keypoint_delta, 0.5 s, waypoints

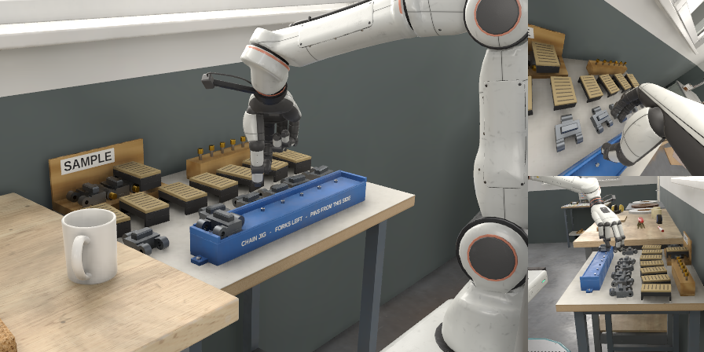R -1 427 1325, -1 100 -1, 8 1 100, 66, tips 21 23 177, 34 110 178, 9 110 178, -14 57 93, -30 56 85. Base. Camera 538, 1 32 95, 100 -2 0

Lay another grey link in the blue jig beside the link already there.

R545525618455500526548498478t500500500i500500500m500501500r500500500l500500500 B500500500
